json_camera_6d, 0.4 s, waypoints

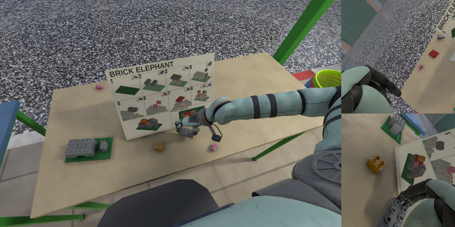R 70 77 621, -2 56 83, -96 -24 13, 58, tips 13 6 105, 18 76 105, 3 76 105. L -429 -22 236, -3 56 83, 0 83 -56, 28, tips 13 -11 104, 13 -67 105, 5 -37 62. Base. Camera 605, 3 -56 -83
{"right": {"position": [0.070, 0.077, 0.621], "rotation": [-0.269, 0.795, -0.544, -0.963, -0.236, 0.131], "gripper": 0.058, "thumb": [0.013, 0.006, 0.105], "index": [0.018, 0.076, 0.105], "middle": [0.003, 0.076, 0.105]}, "left": {"position": [-0.429, -0.022, 0.236], "rotation": [1.000, 0.018, 0.023, -0.002, 0.829, -0.559], "gripper": 0.028, "thumb": [0.013, -0.011, 0.104], "index": [0.013, -0.067, 0.105], "middle": [0.005, -0.037, 0.062]}, "base": [0.000, 0.000, 0.000]}

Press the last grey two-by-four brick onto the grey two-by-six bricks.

{"right": {"position": [-0.074, 0.079, 0.583], "rotation": [-0.129, 0.818, -0.560, -0.991, -0.122, 0.050], "gripper": 0.043, "thumb": [0.015, 0.035, 0.099], "index": [0.018, 0.056, 0.104], "middle": [0.003, 0.065, 0.104]}, "left": {"position": [-0.430, -0.022, 0.236], "rotation": [1.000, 0.018, 0.022, -0.002, 0.829, -0.559], "gripper": 0.028, "thumb": [0.013, -0.011, 0.104], "index": [0.013, -0.068, 0.105], "middle": [0.005, -0.037, 0.061]}, "base": [0.000, 0.000, 0.000]}
